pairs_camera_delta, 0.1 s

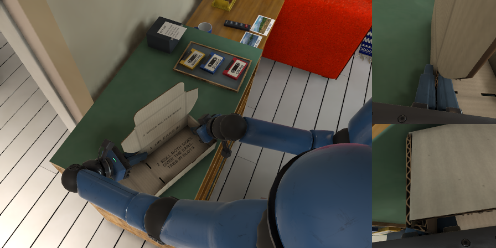R 37 17 1016, -43 4 90, -73 57 -37, 13. L -144 100 951, 72 -23 66, 61 65 -45, 6. Base. Camera 903, 0 -52 -85

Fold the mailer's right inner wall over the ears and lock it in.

R: position x=-3 y=-1 z=+4 rotation rx=+0.9 ry=-0.4 rz=+0.2 grip=+15 | L: position x=-3 y=-2 z=+2 rotation rx=+0.0 ry=-0.5 rz=+0.4 grip=-6 | base forward=+0 left=+0 turn_left=+0.0
